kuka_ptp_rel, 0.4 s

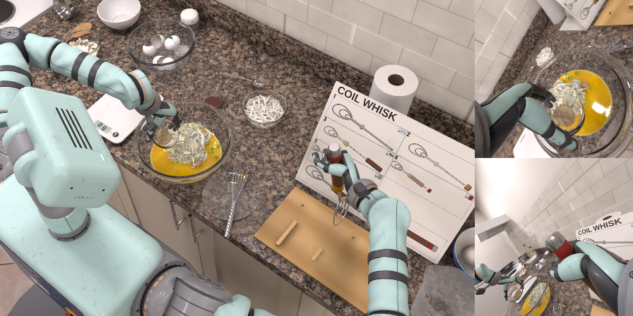R joints 30 73 -28 102 165 -49 20, 445 -202 302, -30 94 -17, 95 30 0, 0, tips 17 50 94, 19 32 59, 5 31 55. L joints 75 72 -78 130 89 -86 93, 384 198 157, -24 12 -96, -95 17 25, 69, tips 13 7 104, 17 -76 105, 3 -72 106. Torso joints 370. Base. Camera -139 -480 1197, 45 37 -81, 61 -79 -2

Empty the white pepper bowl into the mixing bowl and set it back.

R: PTP_REL {A1 -0.04, A2 0.05, A3 0.03, A4 0.11, A5 -0.02, A6 0.07, A7 -0.01}
L: PTP_REL {A1 12.06, A2 -14.31, A3 -10.69, A4 -2.73, A5 9.62, A6 -22.98, A7 10.18}
L: GRIP(53.2)
